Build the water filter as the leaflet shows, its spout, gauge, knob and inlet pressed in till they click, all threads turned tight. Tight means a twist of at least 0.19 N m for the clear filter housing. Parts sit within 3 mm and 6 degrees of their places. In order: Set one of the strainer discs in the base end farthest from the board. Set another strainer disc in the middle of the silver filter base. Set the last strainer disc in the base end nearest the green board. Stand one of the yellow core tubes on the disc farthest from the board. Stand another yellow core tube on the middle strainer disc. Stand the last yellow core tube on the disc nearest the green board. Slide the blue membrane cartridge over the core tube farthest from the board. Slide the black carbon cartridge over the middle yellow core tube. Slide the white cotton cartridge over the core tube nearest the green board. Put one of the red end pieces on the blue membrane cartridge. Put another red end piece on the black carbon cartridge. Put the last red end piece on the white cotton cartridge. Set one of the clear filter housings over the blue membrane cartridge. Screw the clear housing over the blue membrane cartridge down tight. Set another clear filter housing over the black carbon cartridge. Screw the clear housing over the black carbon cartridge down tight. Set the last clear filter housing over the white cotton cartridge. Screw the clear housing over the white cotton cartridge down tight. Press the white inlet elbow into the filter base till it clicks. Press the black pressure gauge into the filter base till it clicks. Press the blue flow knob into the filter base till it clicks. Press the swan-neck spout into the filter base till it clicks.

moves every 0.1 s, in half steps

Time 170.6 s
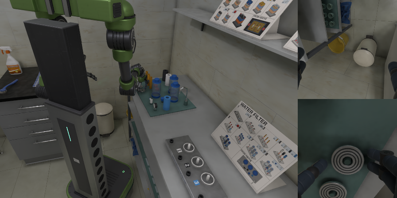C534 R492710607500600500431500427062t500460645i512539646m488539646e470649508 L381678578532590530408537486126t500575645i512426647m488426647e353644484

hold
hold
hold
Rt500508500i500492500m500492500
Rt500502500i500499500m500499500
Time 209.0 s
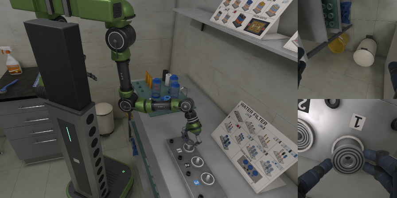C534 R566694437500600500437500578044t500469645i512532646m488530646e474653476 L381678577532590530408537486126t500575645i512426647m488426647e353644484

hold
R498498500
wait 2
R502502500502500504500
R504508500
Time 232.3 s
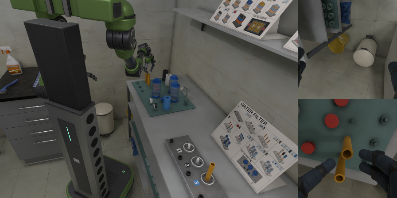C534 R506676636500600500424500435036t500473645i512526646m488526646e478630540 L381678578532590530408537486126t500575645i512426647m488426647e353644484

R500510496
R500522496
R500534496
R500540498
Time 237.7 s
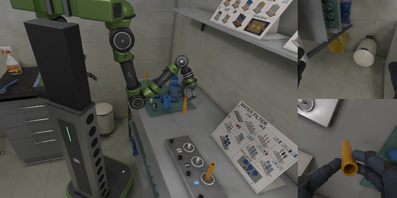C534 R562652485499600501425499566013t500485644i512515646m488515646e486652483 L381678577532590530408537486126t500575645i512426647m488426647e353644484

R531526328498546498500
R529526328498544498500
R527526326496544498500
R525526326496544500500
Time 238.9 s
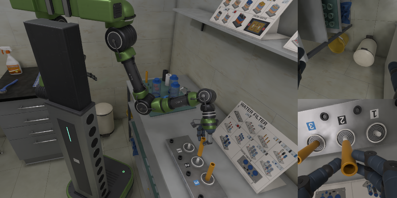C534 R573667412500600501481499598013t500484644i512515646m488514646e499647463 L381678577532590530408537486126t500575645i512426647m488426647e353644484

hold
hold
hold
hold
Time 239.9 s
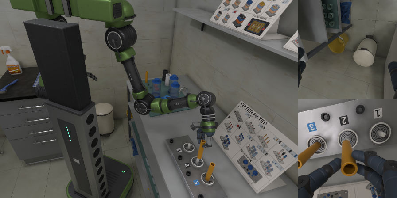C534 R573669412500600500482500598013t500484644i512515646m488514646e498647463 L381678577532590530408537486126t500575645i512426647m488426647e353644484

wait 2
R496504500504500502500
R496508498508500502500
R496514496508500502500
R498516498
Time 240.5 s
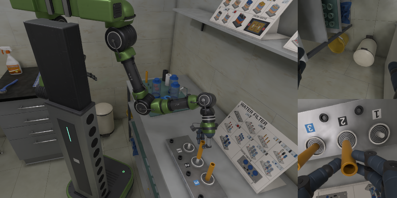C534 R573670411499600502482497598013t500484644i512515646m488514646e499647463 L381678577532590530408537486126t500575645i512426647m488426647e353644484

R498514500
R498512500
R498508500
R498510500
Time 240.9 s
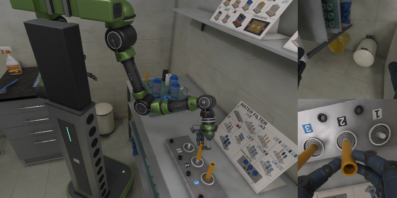C534 R573673411499600504482496598013t500484644i512515646m488514646e498647463 L381678577532590530408537486126t500575645i512426647m488426647e353644484

R498518500
R498526500
R496532502
R498532502
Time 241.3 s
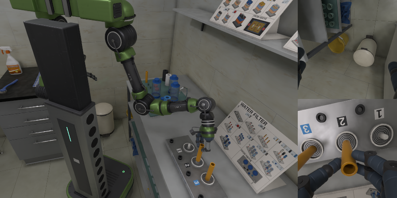C534 R573676411499600504482496598013t500484644i512515646m488514646e497647463 L381678577532590530408537486126t500575645i512426647m488426647e353644484

R498526502
R498520500
hold
hold
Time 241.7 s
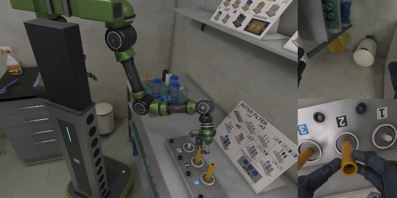C534 R573681411499600504482496598013t500484644i512515646m488514646e496648464 L381678577532590530408537486126t500575645i512426647m488426647e353644484

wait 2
Rt500506499i500494498m500493498
Rt500502499i500498499m500498499
Rt500499500i500501500m500501500
R498492502t500498500i500502500m500502500
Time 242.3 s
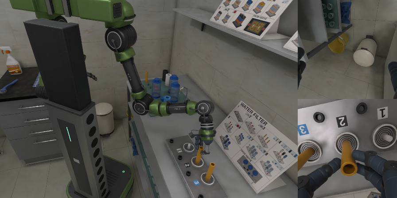C534 R573681411499600504482496598015t500483644i512516646m488515646e496648464 L381678577532590530408537486126t500575645i512426647m488426647e353644484

R498462502t500497500i500503500m500503500
R496428508500498500500t500496500i500504500m500504500
R486408540500488500500t500492500i500508500m500509500
R474410580500478500500
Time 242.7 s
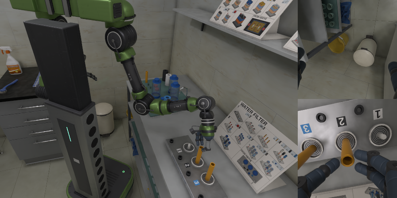C534 R573673413499600504481496598025t500478645i512520646m488520646e498647463 L381678577532590530408537486126t500575645i512426647m488426647e353644484

R462432622500466500500t500495501i500506501
R454458646500458500500
R450476660500454500500
R447486664500452500500
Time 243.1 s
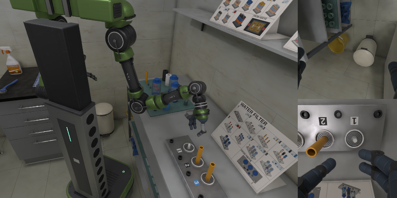C534 R567664433499600503462497592035t500473645i512526647m488525646e490650471 L381678577532590530408537486126t500575645i512426647m488426647e353644484

R447490666502452500500
R445492666502452502500
R445492666502452502500
R445492666500452500500
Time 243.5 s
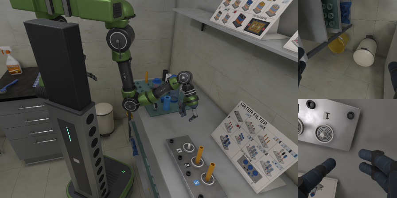C534 R560663456498600502442497581035t500473646i512526647m488525646e477653478 L381678577532590530408537486126t500575645i512426647m488426647e353644484

R447492666502452500500
R447494666502450500500
R447494666502450500500
R447494666502450500500
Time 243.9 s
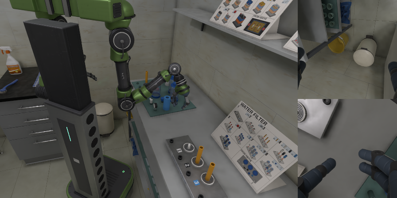C534 R551661485498600501421498561035t500473646i512526647m488525646e469654479 L381678577532590530408537486126t500575645i512426647m488426647e353644484

R447492666502452500500
R447492668502452500500
R447492668502452500500
R445494668502452500500
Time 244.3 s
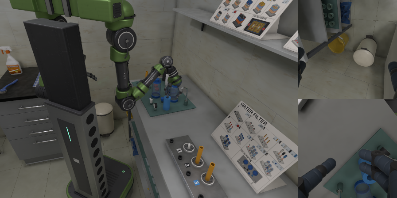C534 R544660508498600500409498541035t500473646i512526647m488525646e469653480 L381678577532590530408537486126t500575645i512426647m488426647e353644484

R447492668502452500500
R447492666502452500500
R447492666502452500500
R445492668502452502500
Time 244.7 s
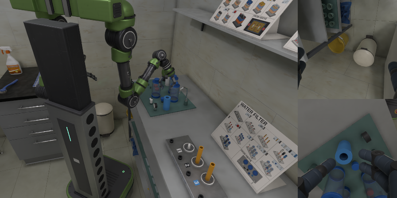C534 R536659534499600499401499516035t500473646i512526647m488525646e473653486 L381678577532590530408537486126t500575645i512426647m488426647e353644484

R445492668502450502500
R445492668502450500500
R447492668502450500500
R447494668504452500500
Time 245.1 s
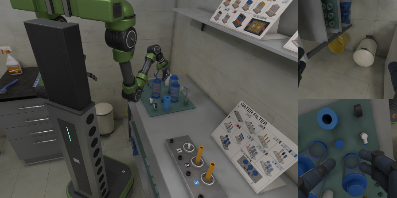C534 R528658560499600498401499490035t500473646i512526647m488525646e478651499 L381678577532590530408537486126t500575645i512426647m488426647e353644484

R447496666504452500500
R447498666504452500500
R447500666502452500500
R445502666502452500500
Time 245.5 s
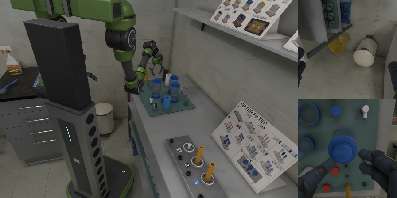C534 R521658586499600499406499465035t500473646i512526647m488525646e479646513 L381678578532590530408537486126t500575645i512426647m488426647e353644484

R445508666502452500500
R447514666504452500500
R447522664504452500500
R447526664504452500500
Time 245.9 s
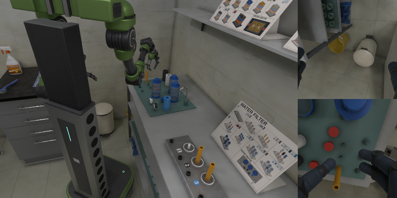C534 R512660615500600498421499439035t500473646i512526647m488525646e479638528 L381678578532590530408537486126t500575645i512426647m488426647e353644484

R449528664504452500500
R450532660504452500500
R456546642504458500500
R464560614504466500500
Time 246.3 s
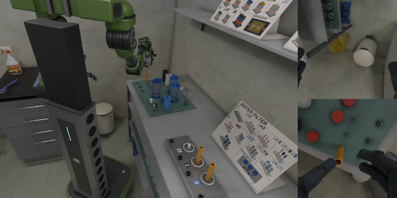C534 R504665640500600498438499421035t500473646i512526647m488525646e479626544 L381678578532590530408537486126t500575645i512426647m488426647e353644484

R476570574504478500500
R486568538
R494550514
R498528502
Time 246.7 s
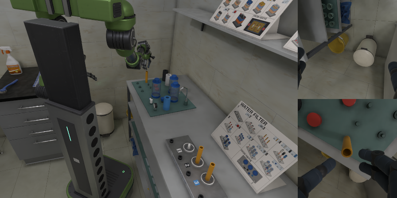C534 R501675650500600499446499416035t500473646i512526647m488525646e478620550 L381678578532590530408537486126t500575645i512426647m488426647e353644484

hold
hold
hold
hold
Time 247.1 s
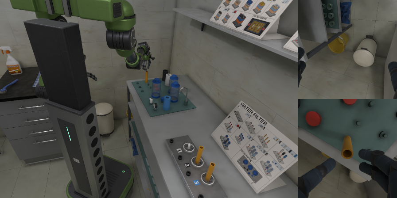C534 R501677650500600500446500416035t500473646i512526647m488525646e478620549 L381678578532590530408537486126t500575645i512426647m488426647e353644484

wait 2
R502498496
R502498494
hold
R502498496
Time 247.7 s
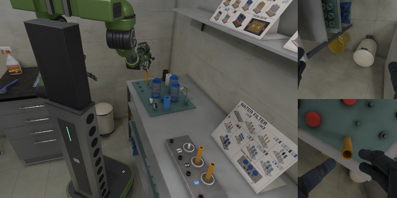C534 R501677650500600500446500416035t500473646i512526647m488525646e478621549 L381678578532590530408537486126t500575645i512426647m488426647e353644484

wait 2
R500508496
R500520496500498500500
R500534496
R500540498
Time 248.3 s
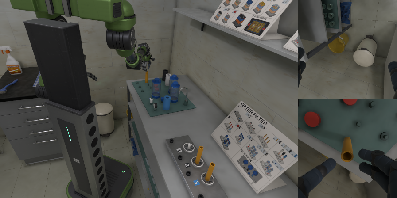C534 R501679649500600500447500415035t500473646i512526647m488525646e478621549 L381678578532590530408537486126t500575645i512426647m488426647e353644484

R500542498
R500540498
R500532498
R500524496
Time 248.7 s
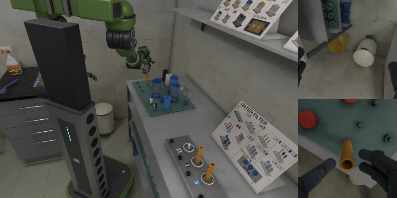C534 R501686650500600500447500415035t500473646i512526647m488525646e478620550 L381678578532590530408537486126t500575645i512426647m488426647e353644484

R500514496
hold
hold
R500500498
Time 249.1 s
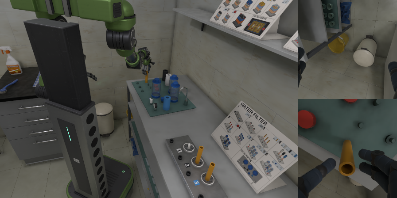C534 R501688649500600500447500415035t500473646i512526647m488525646e478620550 L381678578532590530408537486126t500575645i512426647m488426647e353644484

hold
hold
Rt500504500i500495500m500497501
Rt500512500i500488500m500489501
Rt500512500i500488500m500489500
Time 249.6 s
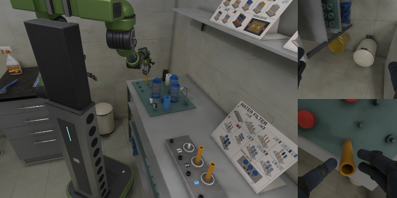C534 R501688650500600500447500415032t500475646i512524647m488524647e478620550 L381678578532590530408537486126t500575645i512426647m488426647e353644484

Rt500502499i500498499m500498499
Rt500506498i500495498m500495498
Rt500510496i500492497m500492497
Rt500514495i500489497m500489497
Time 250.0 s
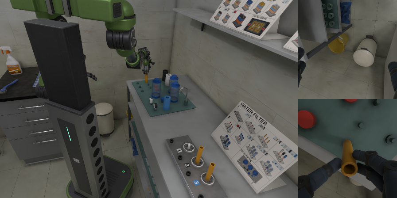C534 R501688650500600500447500415015t500484645i512516646m488516646e478620550 L381678578532590530408537486126t500575645i512426647m488426647e353644484

Rt500511496
R500492496500502500500
R500462496
R502428492
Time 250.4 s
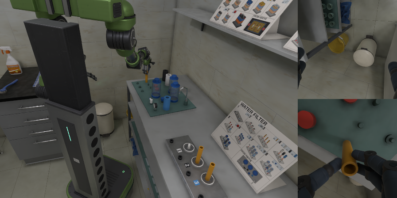C534 R502688649500600500447500415013t500485644i512515646m488515646e478620550 L381678578532590530408537486126t500575645i512426647m488426647e353644484

R508400470500508500500
R516388442500514500500
R524388414500520500500
R530390398500524500500
